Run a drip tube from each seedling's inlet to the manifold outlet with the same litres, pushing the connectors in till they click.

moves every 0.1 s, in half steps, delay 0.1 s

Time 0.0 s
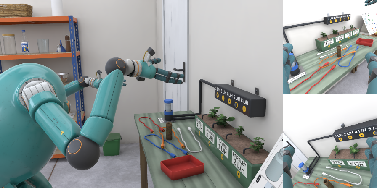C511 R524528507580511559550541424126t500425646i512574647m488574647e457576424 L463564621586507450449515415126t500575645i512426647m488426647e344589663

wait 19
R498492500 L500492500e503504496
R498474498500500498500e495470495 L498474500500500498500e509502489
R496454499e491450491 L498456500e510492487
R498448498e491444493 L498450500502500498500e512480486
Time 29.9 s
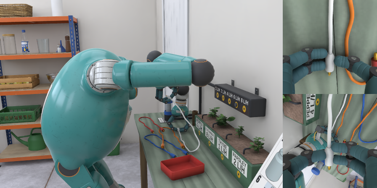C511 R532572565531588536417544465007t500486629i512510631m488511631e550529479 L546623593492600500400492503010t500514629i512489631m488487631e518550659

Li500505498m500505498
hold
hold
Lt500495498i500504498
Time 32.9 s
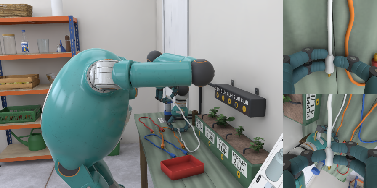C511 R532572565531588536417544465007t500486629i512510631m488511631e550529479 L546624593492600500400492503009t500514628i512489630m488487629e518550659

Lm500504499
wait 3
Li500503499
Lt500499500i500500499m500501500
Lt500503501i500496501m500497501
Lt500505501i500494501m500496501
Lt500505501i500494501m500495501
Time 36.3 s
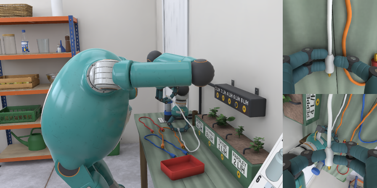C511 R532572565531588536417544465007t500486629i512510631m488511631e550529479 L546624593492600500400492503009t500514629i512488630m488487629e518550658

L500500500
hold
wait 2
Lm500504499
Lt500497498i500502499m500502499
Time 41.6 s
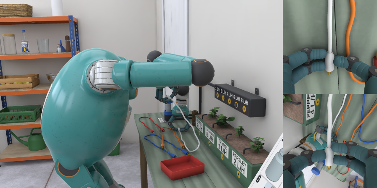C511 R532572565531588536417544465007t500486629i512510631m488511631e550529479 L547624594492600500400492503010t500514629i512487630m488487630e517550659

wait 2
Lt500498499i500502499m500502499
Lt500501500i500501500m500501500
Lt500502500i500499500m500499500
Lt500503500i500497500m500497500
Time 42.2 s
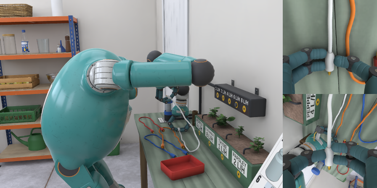C511 R532572565531588536417544465007t500486629i512510631m488511631e550529479 L547624594492600500400492503011t500515629i512487630m488487630e517550659

Li500496500m500496500
hold
Lm500497501
Li500497501m500497501
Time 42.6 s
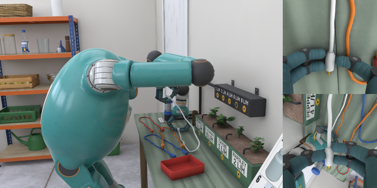C511 R532572565531588536417544465007t500486629i512510631m488511631e550529479 L547624594492600500400492503015t500517629i512485629m488484629e517550659

L500504500
L500508500
Lt500495501i500503502m500502502
L500508500i500503502
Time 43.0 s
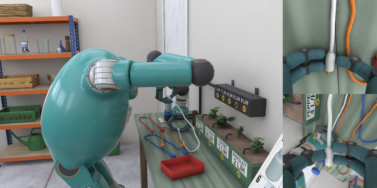C511 R532572565532588536417544465007t500486629i512510631m488511631e550529479 L547624594492600500400492503016t500517629i512484629m488484628e517550659

Lt500495500m500503502
Lt500501499i500501501m500498501
Lt500498498i500501500m500501500
Lt500496497i500503499m500502500
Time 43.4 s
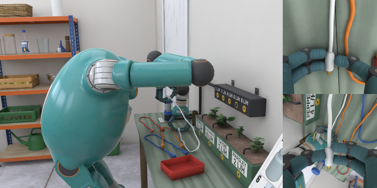C511 R532572565531588536417544465007t500486629i512510631m488511631e550529479 L547624594493600500400493503012t500515630i512486630m488486629e517550659

Lt500494497i500504499m500503500
Lt500494497
hold
Lm500503500
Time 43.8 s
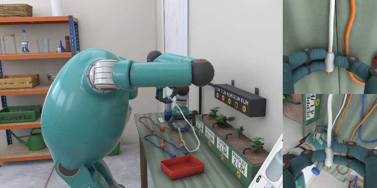C511 R532572565531588536417544465007t500486629i512510631m488511631e550529479 L547624594493600500400493503010t500513629i512487629m488486629e517550659

hold
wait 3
L500500500500500500500
hold
hold
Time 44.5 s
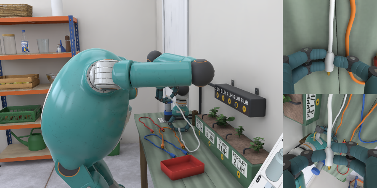C511 R532572565531588536417544465007t500486629i512510631m488511631e550529479 L547624594493600500400493503010t500513628i512487630m488486630e517550659

hold
L500500500
hold
hold
hold
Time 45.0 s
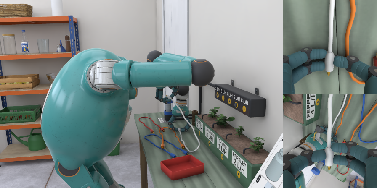C511 R532572565531588536417544465007t500486629i512510631m488511631e550529479 L547624594493600500400493503010t500513628i512487630m488486630e517550659

Lt500497499i500503499
Lt500499500i500501500m500501500
Lt500501500i500499500m500499500
Lt500502500i500498500m500497500
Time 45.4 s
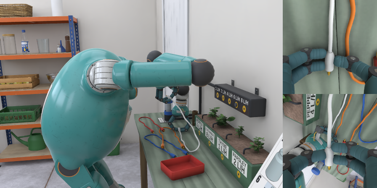C511 R532572565531588536417544465007t500486629i512510631m488511631e550529479 L547624594493600500400493503010t500514629i512487630m488486630e517550659

Lt500503500i500497500m500497500
Lt500502499
Li500498500m500498500
Li500498500m500498500
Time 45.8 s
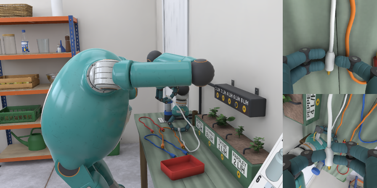C511 R532572565531588536417544465007t500486629i512510631m488511631e550529479 L547624594493600500400493503015t500516629i512484630m488484630e517550659

L500504500
L498510500
L494516501500500502500
L494516501i500498501
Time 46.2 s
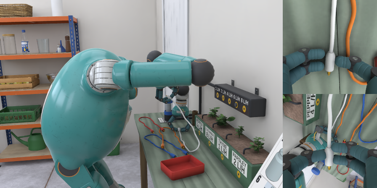C511 R532572565532588536417544465007t500486629i512510631m488511631e550529479 L547624594494600500400494503016t500517628i512484629m488483628e517550659

Lt500496502i500502503m500502503
Li500502503
Lt500496501m500502503
Lt500496500i500503502m500503502
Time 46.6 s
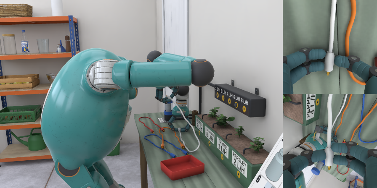C511 R532572565531588536417544465007t500486629i512510631m488511631e550529479 L547624594493600500400493503013t500515630i512485629m488485629e517550659

Lt500501500i500504502m500498502
Lt500500499i500500501m500499501
Lt500497498i500501500m500501500
Lt500494497i500502499m500503500
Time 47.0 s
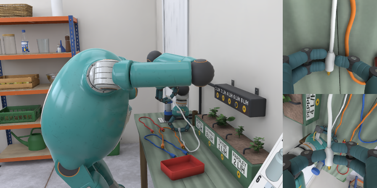C511 R532572565531588536417544465007t500486629i512510631m488511631e550529479 L547624594493600500400493503012t500515629i512487629m488486629e517550659

hold
Li500503500
hold
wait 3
L500500500500500500500
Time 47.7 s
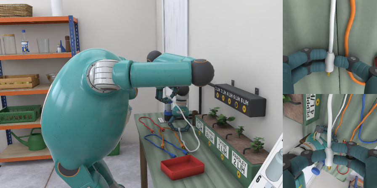C511 R532572565531588536417544465007t500486629i512510631m488511631e550529479 L547624594493600500400493503010t500514629i512487628m488486628e517550659

hold
hold
hold
hold
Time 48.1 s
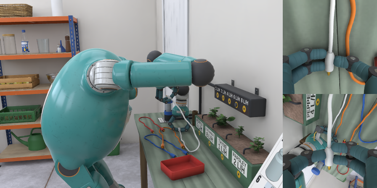C511 R532572565531588536417544465007t500486629i512510631m488511631e550529479 L547624594494600500400494503010t500513629i512487630m488486629e517550659

L500500500
hold
hold
hold
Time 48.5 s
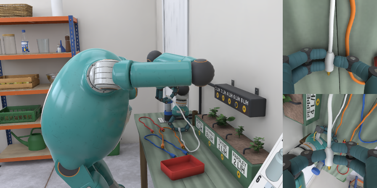C511 R532572565531588536417544465007t500486629i512510631m488511631e550529479 L547624594493600500400493503010t500513628i512487630m488486630e517550659

Li500503499
Lt500499500i500501500m500501500
Lt500501500i500499500m500499500
Lt500503500i500498500m500498500
Li500497500m500497500
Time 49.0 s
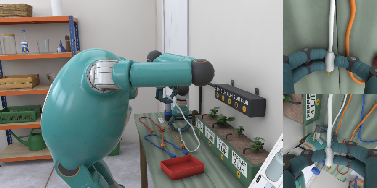C511 R532572565531588536417544465007t500486629i512510631m488511631e550529479 L547624594493600500400493503011t500514629i512486630m488486630e517550659

hold
Li500498500m500498500
Li500498500m500498500
L500504500
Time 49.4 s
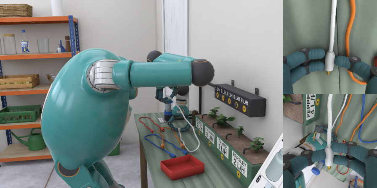C511 R532572565531588536417544465007t500486629i512510631m488511631e550529479 L547624594493600500400493503015t500516629i512484630m488483629e517550659

L496514501
L492522501500500502500
L492522501t500500501i500498502m500497503
L492522501t500496501i500502503m500502503
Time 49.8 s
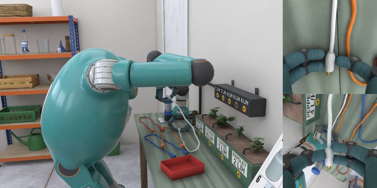C511 R532572565532588536417544465007t500486629i512510631m488511631e550529479 L547624594494600500400494503016t500517628i512484628m488483627e517550659

hold
Lt500501501
Li500503502m500502502
Li500503502m500502502
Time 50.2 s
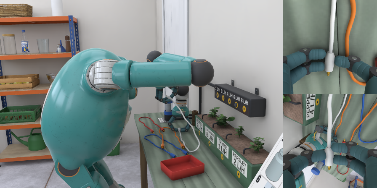C511 R532572565531588536417544465007t500486629i512510631m488511631e550529479 L547624594494600500400494503013t500516629i512486628m488485628e517550659

Lm500502503
Li500502502m500502503
Li500502502m500502503
Li500498502m500502503
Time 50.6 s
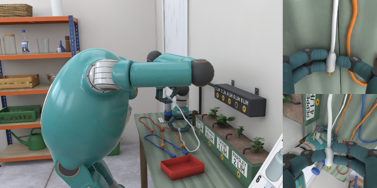C511 R532572565531588536417544465007t500486629i512510631m488511631e550529479 L548624594494600500400494503012t500517629i512489628m488487628e517550659

Lt500498500i500499502m500498502
Lt500495499i500501501m500500501
Lt500494498i500502500m500501501
Lm500502501
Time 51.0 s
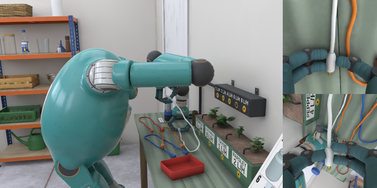C511 R532572565531588536417544465007t500486629i512510631m488511631e550529479 L548624594494600500400494503011t500516628i512489628m488487628e517550659

L490522501501500504500
hold
L492520501
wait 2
R502496498 L492508503t500494498i500504501m500503501
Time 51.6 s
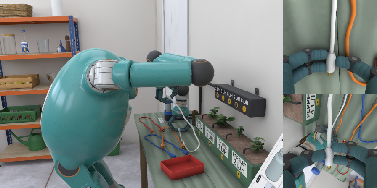C511 R532572565531588536417544465007t500486629i512510631m488511631e550529479 L547624594494600500400494503010t500515628i512489628m488488627e517550659

R501488494500502502500 L492494503t500489495i500507498m500507499
R502478488500506502500 L494466501t500487493i500510496m500510497
R503468479501508504500 L498436498500496498500t500487493i500511495m500511495
R506460469499512506500 L497418496498482486500i500512495
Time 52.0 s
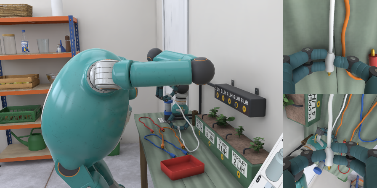C511 R532568563532588536416543467007t500486629i512510631m488511631e549528478 L546619594493600500400493502008t500513628i512488629m488488629e517549660

R509454460499518508500 L495416493497468474500t500491495i500509496m500508496
R512454454499524510500 L495416491491458465500t500492496i500508496m500507497
R511458448499528510500 L495416491486450459500
R512464442499532510500 L497418490483444462500t500491495
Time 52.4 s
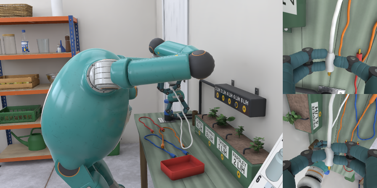C511 R534558553531590531409538480007t500486629i512510631m488511631e547521470 L546601592515599496404514477008t500513628i512489630m488488630e514540665

R514472440499534508500 L496420488478440469500
R516480439499536508500 L498424488475436481500
R514486440501538510500e473482447 L498426488473434492500
R514492440503538510500e468486444 L500428488467436498500
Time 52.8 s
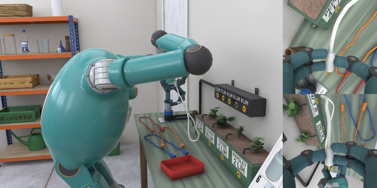C511 R537553540532592523405531505007t500486629i512510631m488511631e543517460 L546583590537592492428523434008t500513628i512489630m488488630e511534668

R514494440503538510500 L498432488466436499500
R513498444501538510500 L498436486466436501500
R513502446499536510500 L499440480464436503500e513476488
R513500446499536508500 L501444474462436503500
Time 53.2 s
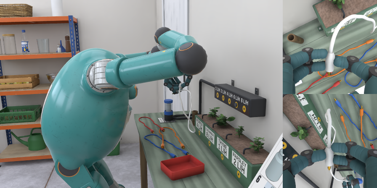C511 R540552527531594516409524533007t500486629i512510631m488511631e536515448 L545568586543589488468502405008t500513628i512489630m488488630e512529667

R513500446501538508500 L500448468462438503500
R513500446503538506500 L499456462460440505500
R513502444503538504500 L500462456458440506500
R513502444504538501500 L499470450457438508500
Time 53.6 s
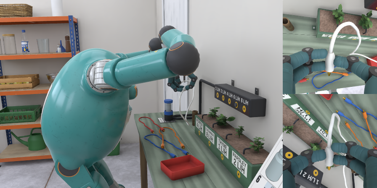C511 R542551515530595510420519557007t500486629i512510631m488511630e528514438 L545557578547586483513473405008t500513628i512489630m488488630e517526662

R515502444506538499500 L499478446457440510500
R516504441506538499500 L499486446457442514500
R520506441506538499500 L500490443455442514500
R527508442506538503500 L499496444454442516500
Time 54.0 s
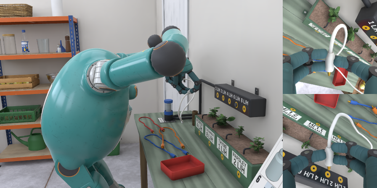C511 R546552502532595505440516579007t500486629i512510631m488511630e517513429 L545552566550584477554449433008t500513628i512489630m488488630e525526652

R530510441507538505500 L499500444454444518500
R531512447505534509500 L500504441454444520500
R533514457506526511500 L500506441457442522500
R530514470504520514500 L502514443459442526500
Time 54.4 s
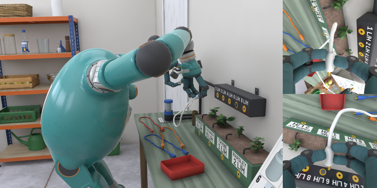C511 R552554490528596502463509592007t500486629i512510631m488511630e507512422 L545552553550581470580444481008t500513628i512489630m488488630e531531641

R526512480502516512500 L502520443459444526500t500490494i500509495m500509496
R519510489501510508500 L503528447459444526500t500488493i500511494m500510495
R515508492501508506500 L504536451459444526500t500487492m500511495
R519510489501510508500e511502507 L504546455461444527500t500486492i500512493m500511494
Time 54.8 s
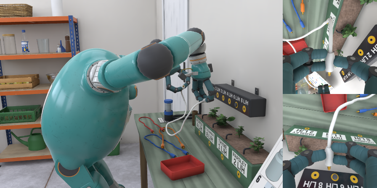C511 R557557486520598501472505596007t500486629i512510631m488511630e508513422 L545557541548581466587462532008t500513628i512489630m488488630e534539629

R528514486500512514500e519506510 L507554461461442527500
R538518485500512518500 L508562471461442527500e487572478
R541520486501514520500 L509570479466442529500
R537516489500512514500 L510570483472444534500
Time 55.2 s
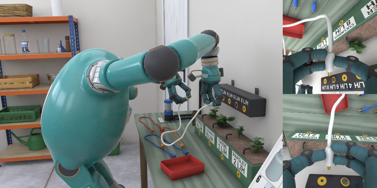C511 R563560483509600501481501598007t500486629i512510631m488511630e512515425 L547570533547580463568494573007t500513628i512489630m488488630e533554622

R531516492499508510500 L510574483483446541500t500488493i500512494m500510495
R529514494499506506500 L512570482498450547500t500491495i500509496m500508497
R528512496 L512566484509454551500
R528512498 L514568484519456552500
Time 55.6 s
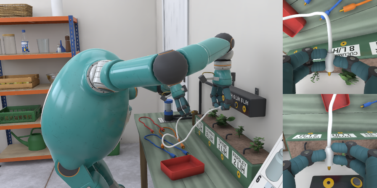C511 R570563481502600500487500599007t500486629i512510631m488511630e519519428 L549586530533590473532516593008t500513628i512488631m488488630e529567615

R526510501 L516570486525458551500
R522508501 L515566488524466541500t500490494i500510495m500509496
R516506502 L515560490520472530500t500490495
R510504503 L517556492512480517500
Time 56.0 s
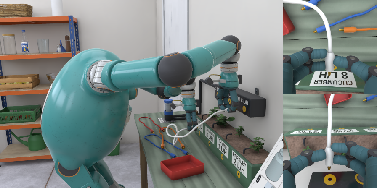C511 R576565481502600500487500599007t500486629i512510631m488511630e522520430 L551601528505600495499505600008t500513629i512488631m488488630e528568600

R506502501 L518554496507488507500
L518552500502494502500t500490494i500509495m500508496
L518546500
L514534500
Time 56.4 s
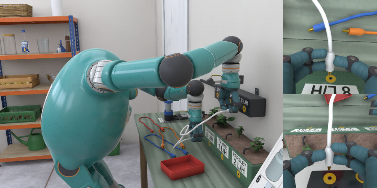C511 R577566482502600500487500599007t500486629i512510631m488511631e523521431 L555612527500600500490500600008t500513629i512489631m488488630e527569595

R500500500 L510520501
L504510501
hold
L500500500
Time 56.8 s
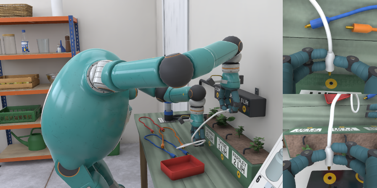C511 R577566482502600500487500599007t500486629i512510631m488511631e523521431 L557616527500600500490500600008t500513629i512489631m488488630e526570595

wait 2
L500500500500500502500
R500500500500500502500
R504500501 L504500501
R508500501 L508502503500498500500
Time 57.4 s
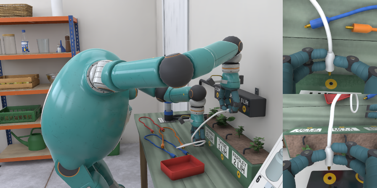C511 R577566482502600500487500599007t500486629i512510631m488511631e523521431 L557616527500600500490500600008t500513629i512489631m488488630e526570595

R514498502498496502500 L517504504
R520498501499494504500 L523506505500496498500
R521500503 L525504507
R518500502 L523504505500498500500
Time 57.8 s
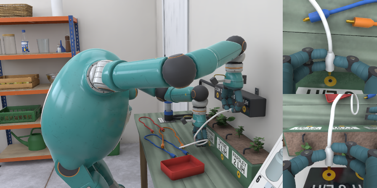C511 R580565482500600500484500599007t500486629i512510631m488511631e526522434 L560617528500600500488500599008t500513629i512489631m488488630e527569595

R514500502 L519502504
R512500500 L514500502
R510500501 L510500501
R510500501t500512493i500490494m500489495 L506502499
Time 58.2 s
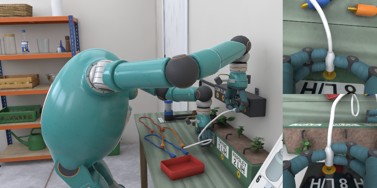C511 R583565482499600500484500599007t500486629i512510631m488511630e528522436 L565617529500600500487500599008t500513629i512489631m488488630e527568594

Rt500514492i500488493m500488494 Lt500489493i500510495m500509495
R508502501t500515491m500487493 L506500501t500488493i500511495m500510495
Ri500487492 Lt500486491i500512493m500511494
Li500513493
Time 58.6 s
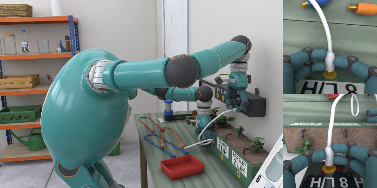C511 R583565482499600500484500599007t500487629i512510631m488511631e528522436 L565617529500600500488500599008t500513629i512488631m488488630e527568594

hold
hold
R504502501500500502500
R502502500501498504500
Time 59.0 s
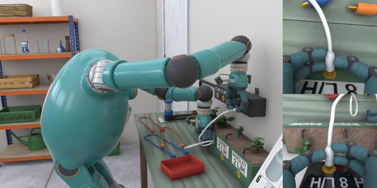C511 R583565482499600500484500599007t500487629i512510631m488511631e528522436 L565617529500600500488500599007t500513629i512489631m488488630e527568594

R498502500499498506500
R494502499499500508500
hold
R504504499t500513492i500488493m500488494 L506500501
